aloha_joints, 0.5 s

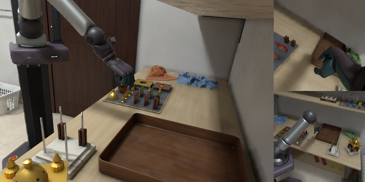R joints 2 48 33 92 -11 12 -10, 576 290 175, -10 14 -99, 79 62 1, 17, tips 15 24 124, 15 69 126, 6 44 74, -10 40 66, -21 39 60. Torso joints 736. Camera 1263 -113 472, -77 52 -37, 53 84 8
[0.027, 0.844, 0.575, 1.603, -0.199, 0.203, -0.174, 0.18, 0.015, 0.024, 0.124, 0.015, 0.069, 0.126, 0.006, 0.044, 0.074, -0.010, 0.040, 0.066, -0.021, 0.039, 0.060, 0.736]

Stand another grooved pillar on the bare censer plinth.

[-0.462, 0.918, 0.282, 1.433, -0.135, 0.162, 0.077, 0.18, 0.015, 0.024, 0.124, 0.015, 0.069, 0.126, 0.006, 0.044, 0.074, -0.010, 0.040, 0.065, -0.021, 0.039, 0.060, 0.736]
